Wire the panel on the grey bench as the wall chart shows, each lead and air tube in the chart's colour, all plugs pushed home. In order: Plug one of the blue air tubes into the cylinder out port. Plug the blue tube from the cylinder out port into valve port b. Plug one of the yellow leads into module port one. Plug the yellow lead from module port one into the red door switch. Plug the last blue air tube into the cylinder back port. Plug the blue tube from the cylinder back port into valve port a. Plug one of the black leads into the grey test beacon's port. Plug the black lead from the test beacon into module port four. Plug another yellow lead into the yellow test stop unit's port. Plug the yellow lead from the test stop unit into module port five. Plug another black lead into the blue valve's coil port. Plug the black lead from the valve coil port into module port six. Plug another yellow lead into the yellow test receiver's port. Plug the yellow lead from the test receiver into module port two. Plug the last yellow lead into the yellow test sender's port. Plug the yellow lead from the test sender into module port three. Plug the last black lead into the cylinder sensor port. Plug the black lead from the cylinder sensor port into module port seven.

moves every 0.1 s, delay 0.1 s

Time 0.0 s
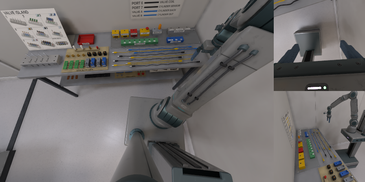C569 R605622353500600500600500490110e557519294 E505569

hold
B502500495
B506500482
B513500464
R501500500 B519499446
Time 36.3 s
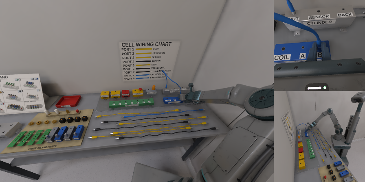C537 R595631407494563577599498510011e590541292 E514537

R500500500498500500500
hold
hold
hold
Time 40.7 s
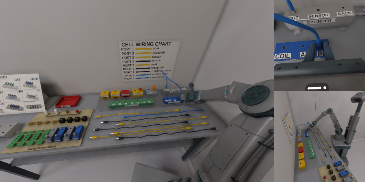C538 R595630404494566575600498510022e584539292 E514537

R502472468497502502500
R502467463495503504500
R503464460493505505500
R503463460491506507500
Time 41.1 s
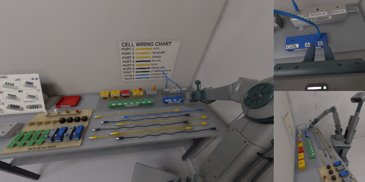C538 R596618391494569572600502506022e572530283 E514537

R503460463489508509500
R503458468488509510500
R501456473488509510500
R499455478488508510500
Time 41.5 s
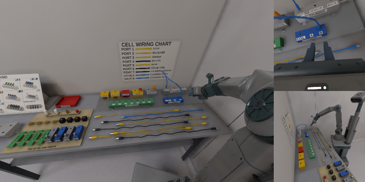C538 R597601376493578562599514493022e558524271 E514537

R492462483488508510500
R481474487488509510500
R469488492488509510500
R457501495488508510500
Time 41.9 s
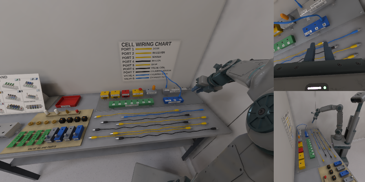C538 R592588370488586550594525478022e553523267 E514537

R451511497489508509500
R447515497489508509500
R447516497489508510500
R447517498488508510500
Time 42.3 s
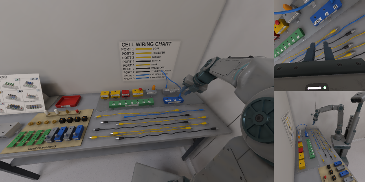C538 R572592368482591538587533463022e550523266 E514537

R447516498488508510500
R446516497489508510500
R447516497489509510500
R447516498489509510500
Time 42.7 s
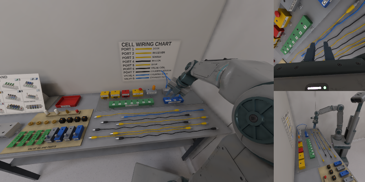C538 R550599367473593525576537447022e549523268 E514537

R447515498489508510500
R446515497489508509500
R447516497489508509500
R447516498489509510500
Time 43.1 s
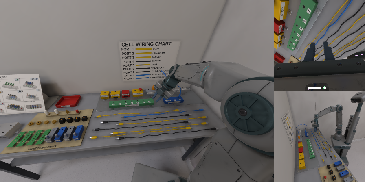C538 R528605366463592514564536432022e549524273 E514537

R447515497489509510500
R447514497489508510500
R447514497489508510500
R447513498489509510500
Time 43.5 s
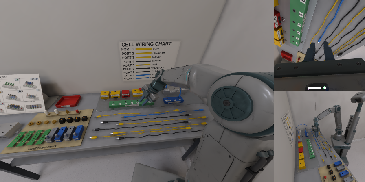C538 R506612365452588505550532420022e549526281 E514537

R446512498489509510500
R445511497489508510500e499509525
R446511497489508510500
R447511498489509510500
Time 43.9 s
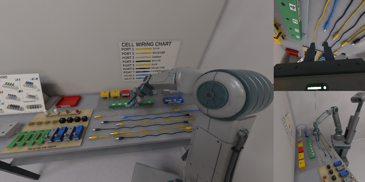C538 R483617364441581498536524410022e548529291 E514537

R446511498489509509500
R446511498489509509500
R447511497489509510500
R448513498490509510500
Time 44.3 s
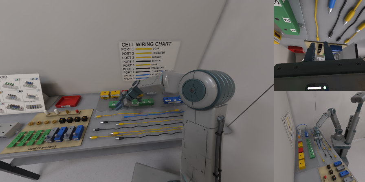C538 R461621363431572493522512403022e545534302 E514537

R454514498491507510500
R464516499493506508500
R477516500495505506500
R488514500497503504500
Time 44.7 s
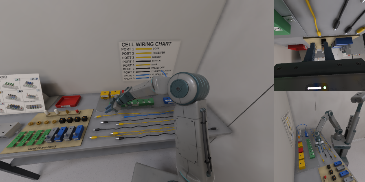C538 R444628362422562492511502401022e541542313 E514537

R495509500499502503500
R499504500
hold
hold
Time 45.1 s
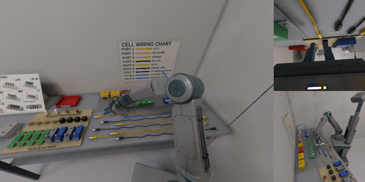C538 R441631362420559493508500400022e541545317 E514537

hold
R493502499500498500500
R485506498500495500500
R474510497500492500500
R469512497500491500500
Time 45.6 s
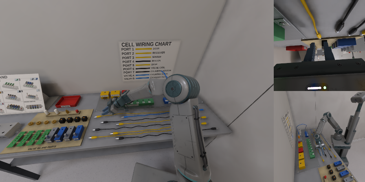C538 R437633362420559490513500401022e539547319 E514537

R472514496500492500500
R480515497500494500500
R490514499
R496512499
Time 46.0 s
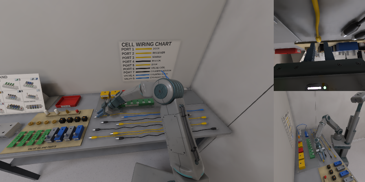C538 R427638360421559481523500403022e531554325 E514537

R500509500
R501505500
hold
hold
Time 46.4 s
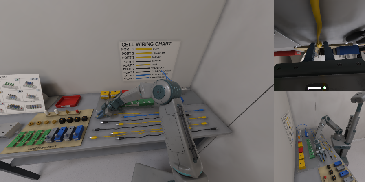C538 R427642360421559481523500403022e530557327 E514537

R500500500500500500478
hold
hold
hold
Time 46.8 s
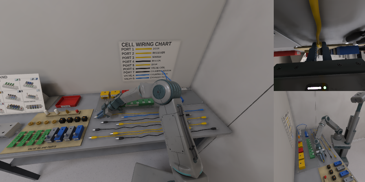C538 R427642360421559481523500403013e530557327 E514537

hold
R500496500
R500490500501499499500
R501483500504497497500
R502479501506495495500
R504477502509492493500
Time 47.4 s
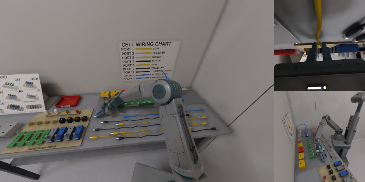C538 R427638360423561481525502403013e530554325 E514537

R506477503511490491500
R509478504513489490500
R511480505513490490500
R512481506513490490500
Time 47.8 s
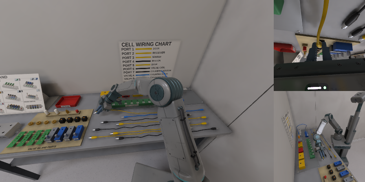C538 R429629362433572482538512408013e525548317 E514537

R512481506513489490500
R512480505514488490500
R512480506514489490500
R513481506514489490500
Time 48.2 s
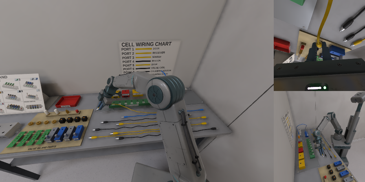C538 R434621364446583487554523419013e523543310 E514537

R513482506514489491500
R515482507514489491500
R515482507514489490500
R515483508513489489500
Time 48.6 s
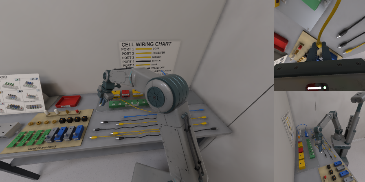C538 R440613367459591497569529434013e522539305 E514537

R515483508513489490500
R515482508514489490500
R516483507514489490500
R515484507514489490500
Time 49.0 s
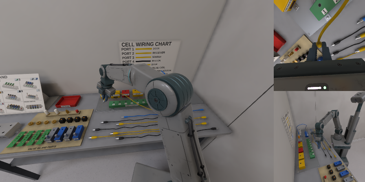C538 R446606370472595510583529452013e521537300 E514537

R515486508513489490500
R511491509514489490500
R508497511514489490500
R505505513514489490500
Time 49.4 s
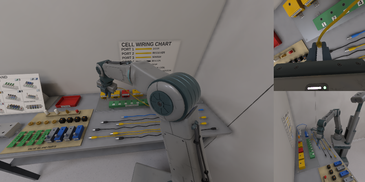C538 R452601373483595525593524471013e522534295 E514537

R502511514513489490500
R500516515513489490500
R499518515513489490500
R499518516513490491500
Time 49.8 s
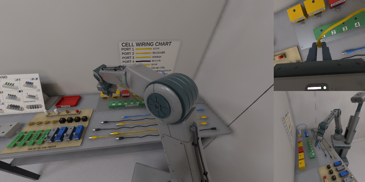C538 R453605379491591540599514490013e519534294 E514537

R499519516513490492500
R499523518511492494500
R498526519508494495500
R498527519505497497500
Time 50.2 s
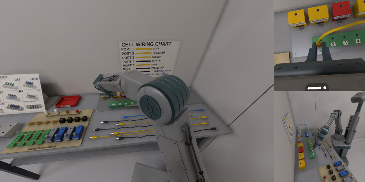C538 R452613386494583555600503506013e515536295 E514537

R499525516
R500518509501499500500
R500511504
R500505501
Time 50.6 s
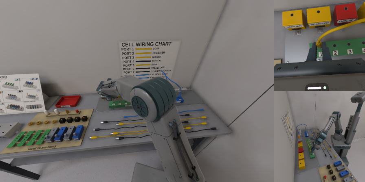C538 R452623392495581558600500509013e511540299 E514537

hold
hold
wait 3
R501501499501500500500
R501503499502500501500
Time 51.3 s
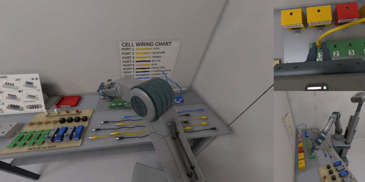C538 R452625393495581558600500509013e510541300 E514537

R501505498502500501500
R501506499
R501506499
R501506500
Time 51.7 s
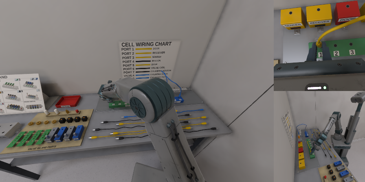C538 R452626392494580560600501509013e510541299 E514537

R501506500
R500506500
R500506500
R500506500
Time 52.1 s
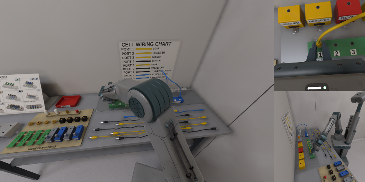C538 R452629392494580560600501509013e509541299 E514537

R500507500
R500508500
R500509500
R500510500
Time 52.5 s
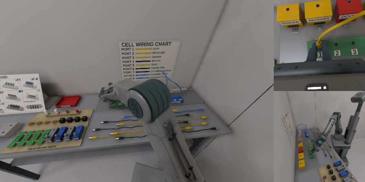C538 R452630392494579561600501509013e508542300 E514537

R500512501
R500514501
R500515501
R500501501500500500500
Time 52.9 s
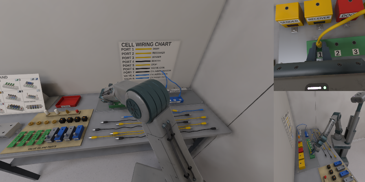C538 R452632392494579561600501509013e507542300 E514537

R500501500499500500500
hold
hold
hold
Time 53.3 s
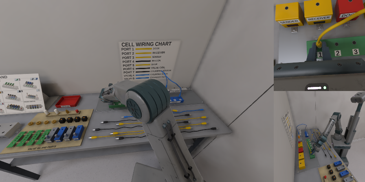C538 R452632392494579561600501509013e507542299 E514537

hold
R500499500499500499500
R500498500
hold
hold
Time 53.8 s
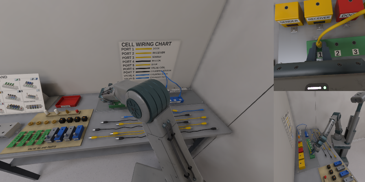C538 R452632392494580560600500509013e508542300 E514537

R500498500500500501510
hold
hold
hold
